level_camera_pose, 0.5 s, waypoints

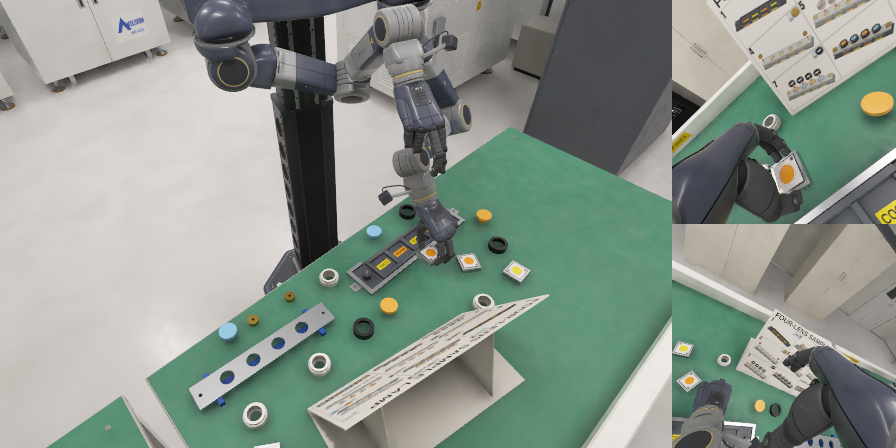R 156 529 704, 0 100 0, 38 0 -93, 96, tips 15 -12 123, 23 106 124, 6 106 125, -10 41 66, -21 39 59. L 211 837 703, 0 100 -1, -59 1 81, 45, tips 15 -18 124, 24 -77 125, 6 -77 125, -10 -42 56, -22 -42 51. Base. Camera 906, -2 72 69, 100 3 0
R539632426500600500538500407096t500500500i500500500m500500500r500500500l500500500 L553709426500600499441501581045t500500500i500500500m500500500r500500500l500500500 B500500500

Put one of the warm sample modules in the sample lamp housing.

Ri499500500m499500500l501500501 L537715439500600500434500575030t501478495i499512498m499512497l501501501
